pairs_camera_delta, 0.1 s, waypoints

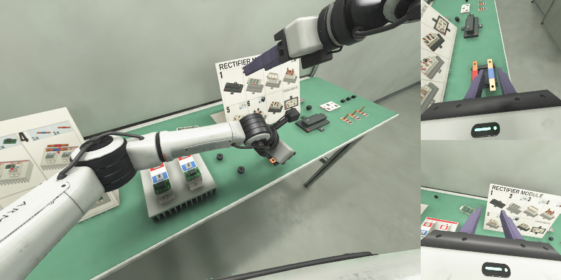R 126 -190 390, -38 -9 92, 88 -35 33, 56. L 256 39 534, 62 23 75, 48 64 -60, 39. Base. Camera 473, 0 -68 -73

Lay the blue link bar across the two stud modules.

R: position x=+0 y=+0 z=+0 rotation rx=-0.8 ry=+0.2 rz=-0.2 | L: position x=+1 y=+2 z=+3 | base forward=+0 left=+0 turn_left=+0.1
